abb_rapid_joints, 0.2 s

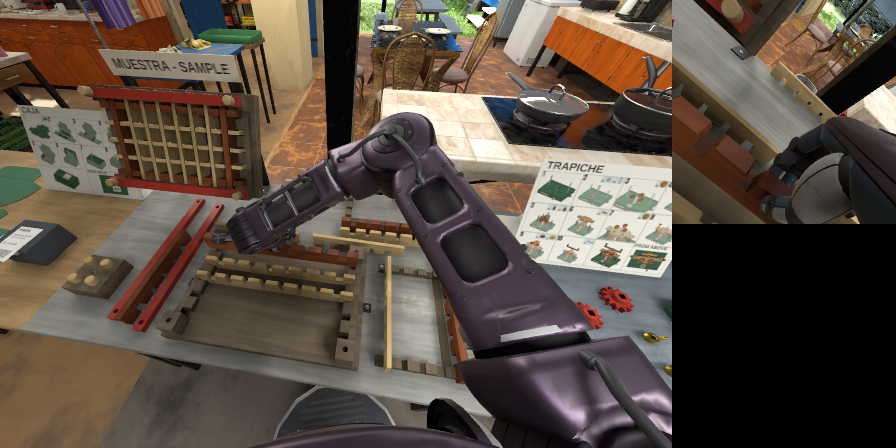R joints 98 -2 -120 97 60 -76 125, 484 90 122, 0 1 -100, 96 -27 0, 12, tips 13 27 105, 21 51 106, 5 51 105, -8 36 47, -18 35 43. Torso joints 710. Base. Camera 128 -9 607, 64 -8 -76, -12 -99 0
MoveAbsJ [98.2,-1.9,-119.7,96.6,60.0,-76.5,124.7], vmax, fine, tool0;
g_MoveTo 11.7;
Set_thumb [12.9,26.6,104.5];
Set_index [20.7,50.6,105.6];
Set_middle [5.2,51.1,105.5];
Set_ring [-8.1,35.6,47.0];
Set_little [-18.2,34.8,43.0];
Set_torso [709.9];
Set_base [0.0,0.0,0.0];

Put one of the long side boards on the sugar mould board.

MoveAbsJ [93.5,-2.0,-118.0,94.9,56.1,-78.6,124.2], vmax, fine, tool0;
g_MoveTo 0.0;
Set_thumb [13.8,37.5,101.1];
Set_index [19.5,44.2,103.6];
Set_middle [4.7,46.1,103.5];
Set_ring [-8.1,35.7,46.8];
Set_little [-17.9,34.8,43.0];
Set_base [-0.1,0.2,0.0];
